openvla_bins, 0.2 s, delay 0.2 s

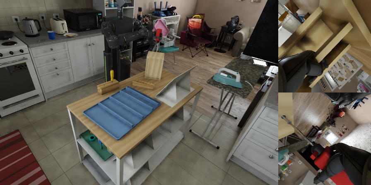R 221 -542 1570, 91 32 -27, 39 -41 82, 30, tips 10 -1 106, 22 45 100, 4 38 100, -12 40 99, -25 49 90. L 221 -305 1714, 89 32 -33, 46 -57 68, 0, tips 16 -64 75, 20 -50 101, 5 -30 74, -9 -20 59, -24 -89 85. Base. Camera 1646, 7 -82 -57

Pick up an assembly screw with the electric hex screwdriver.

128 128 128 128 128 128 48 128 128 128 128 128 128 128 128 128 128 128 128 128 128 128 128 128 128 128 128 128 0 128 128 128 128 128 128 128 128 128 128 128 128 128 128 128 128 128 128
